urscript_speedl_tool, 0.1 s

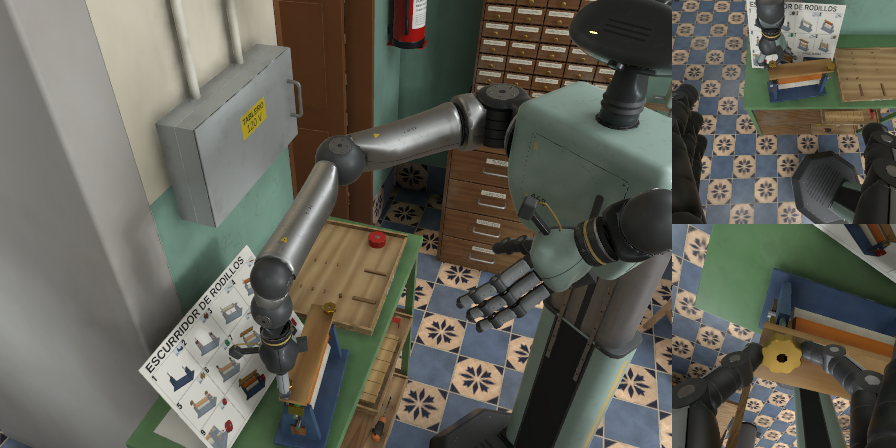R -142 985 686, 1 100 0, -16 0 99, 27, tips 0 -25 144, 23 93 137, 0 20 145, -23 91 139. L 204 574 571, -67 68 31, 43 2 90, 126, tips 0 76 145, 23 -74 147, 0 -74 147, -23 -74 147. Base. Camera 1195, -2 63 77, 100 3 0

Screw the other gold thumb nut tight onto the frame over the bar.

speedl(in_tool([-0.002, 0.002, -0.004, 0.00, 0.00, 2.03]), a=5) # right
rq_move(231) # right
set_thumb([0.000, 0.000, 0.000]) # right
set_index([0.000, 0.000, 0.000]) # right
set_middle([0.000, 0.000, 0.000]) # right
set_ring([0.000, -0.022, 0.014]) # right
speedl(in_tool([0.000, 0.000, 0.000, 0.00, 0.00, 0.00]), a=5) # left
rq_move(0) # left
set_thumb([0.000, 0.000, 0.000]) # left
set_index([0.000, 0.000, 0.000]) # left
set_middle([0.000, 0.000, 0.000]) # left
set_ring([0.000, 0.000, 0.000]) # left
set_base([0.000, 0.000, 0.00])
